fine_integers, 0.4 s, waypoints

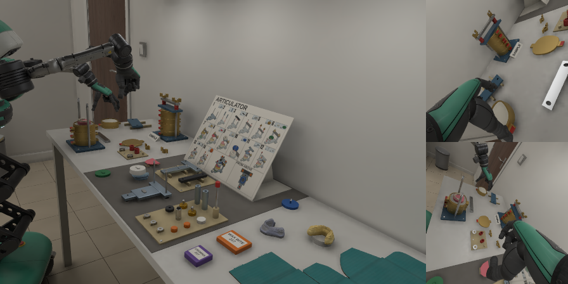R 605 -180 263, -1 1 -100, 20 98 1, 26, tips 17 18 107, 16 76 107, 6 44 74, -10 40 66, -22 39 59. L 494 313 111, 1 10 -100, -100 5 0, 96, tips 15 11 123, 23 -105 124, 6 -106 126, -10 -40 66, -21 -39 59. Base. Camera 650 -1449 513, 22 93 -31, 98 -21 6
60518,-17963,26290,-3110,-31167,-178,2635,1666,1839,10658,1616,7580,10749,627,4367,7412,-976,4016,6590,-2165,3949,5937,49428,31296,11053,-21183,22190,1025,9600,1478,1140,12324,2348,-10496,12448,641,-10565,12557,-969,-4012,6597,-2103,-3902,5932,0,0,0

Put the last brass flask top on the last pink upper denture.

60532,-17974,26272,-3109,-31164,-170,2690,1666,1907,10655,1640,7556,10745,628,4369,7422,-977,4016,6594,-2121,3942,5879,51076,37338,5607,-20089,23138,1058,9600,1460,1201,12354,2347,-10513,12442,636,-10582,12555,-972,-4008,6534,-2095,-3937,5929,-2,-4,0
